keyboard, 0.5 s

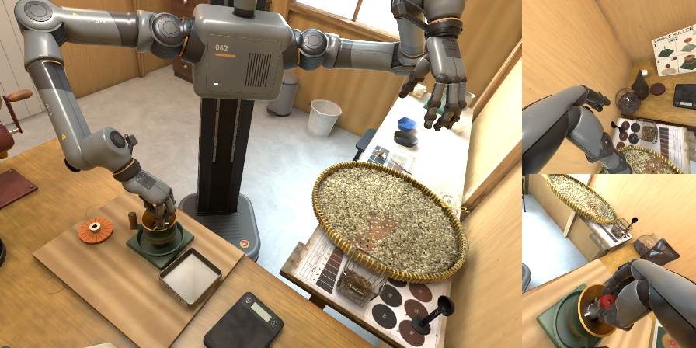R -172 665 547, 1 100 0, 97 -1 -25, 21, tips 17 29 123, 25 66 125, 6 67 125, -13 40 66. L 382 276 577, 0 100 0, -19 0 98, 96, tips 17 13 122, 29 -106 123, 6 -107 125, -18 -107 121. Base. Camera 1557, 11 66 74, 99 -16 0

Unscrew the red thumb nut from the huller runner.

R> a1 f1 s1 q43 j1 x17 thumb 1 13 -5 index -1 -7 -3 middle 0 -6 -3 ring 0 0 -4
